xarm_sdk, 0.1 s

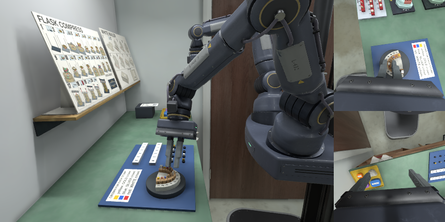R 410 -204 259, 0 0 -100, 0 100 0, 110. L 432 343 82, 6 50 -87, 99 -13 0, 13. Camera 325 804 368, 24 -93 -27, -97 -23 -5
right.set_servo_cartesian([410.2, -204.0, 258.9, -180.0, -0.1, 180.0])
right.set_gripper_position(850)
left.set_servo_cartesian([432.5, 343.3, 81.8, -179.9, -29.9, 82.3])
left.set_gripper_position(101)

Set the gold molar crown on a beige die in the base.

right.set_servo_cartesian([410.4, -204.1, 258.7, -180.0, -0.1, 180.0])
left.set_servo_cartesian([430.1, 305.4, 89.1, -179.8, -29.9, 86.3])
